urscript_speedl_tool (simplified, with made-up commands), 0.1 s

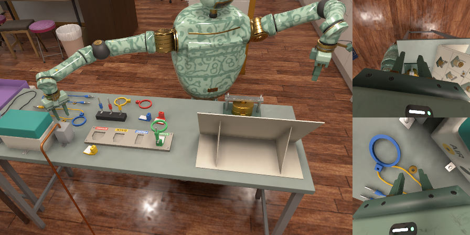R -609 820 944, -1 100 1, -72 0 -69, 38. L 562 610 908, 0 100 0, -41 1 -91, 33. Base. Camera 855, -3 67 74, 100 4 0

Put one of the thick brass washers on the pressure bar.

right: speedl(in_tool([0.004, 0.020, 0.042, 0.04, 0.02, 0.00]), a=5)
right: rq_move(167)
left: speedl(in_tool([0.000, 0.000, 0.000, 0.00, 0.00, 0.00]), a=5)
left: rq_move(178)
set_base([0.000, 0.000, 0.00])
